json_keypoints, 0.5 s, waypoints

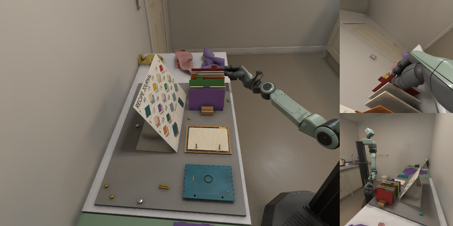R 83 -765 125, 68 -74 -1, -74 -68 0, 0, tips 20 49 148, 31 64 150, 8 65 149, -13 45 71. Base. Camera 875 8 817, -36 -65 -67, -83 55 -8
{"arm": {"points": [1.9, -677.0, 125.6, 90.4, -758.7, 124.8, 75.6, -772.2, 124.8], "thumb": [19.7, 49.3, 148.3], "index": [31.3, 63.9, 149.8], "middle": [7.8, 64.9, 149.5], "ring": [-13.5, 45.1, 70.9]}, "base": [0.0, 0.0, 0.000]}

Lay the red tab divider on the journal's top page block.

{"arm": {"points": [0.4, -679.4, 286.6, 90.0, -759.9, 287.0, 75.2, -773.7, 286.5], "thumb": [21.8, 70.6, 139.8], "index": [28.3, 52.3, 145.0], "middle": [7.0, 54.3, 144.1], "ring": [-13.5, 45.0, 70.9]}, "base": [0.1, 0.0, 0.000]}
